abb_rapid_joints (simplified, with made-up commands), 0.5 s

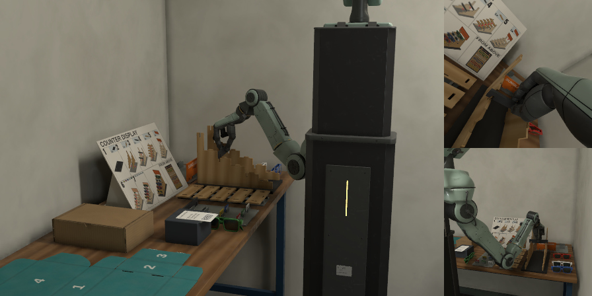R joints -57 30 108 12 -95 -21, 377 558 157, 12 10 -99, 14 98 11, 0, tips 19 44 148, 30 62 150, 9 65 150, -14 52 67. Torso joints 562. Base. Camera -1828 -140 656, 93 30 -21, 30 -95 -1
MoveAbsJ [-56.7,29.9,108.2,12.5,-95.4,-21.1], v10, fine, tool0;
g_MoveTo 0.4;
Set_thumb [19.4,44.1,148.2];
Set_index [29.8,61.9,149.9];
Set_middle [8.7,65.3,150.2];
Set_ring [-13.5,51.9,67.3];
Set_torso [562.4];
Set_base [0.0,0.0,0.0];

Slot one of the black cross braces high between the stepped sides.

MoveAbsJ [-57.7,28.8,109.3,10.3,-94.2,-22.0], v20, fine, tool0;
g_MoveTo 0.0;
Set_thumb [22.3,67.3,139.2];
Set_index [26.8,47.7,143.7];
Set_middle [7.6,56.1,145.5];
Set_ring [-13.5,52.0,67.3];
Set_base [-0.1,0.0,0.0];
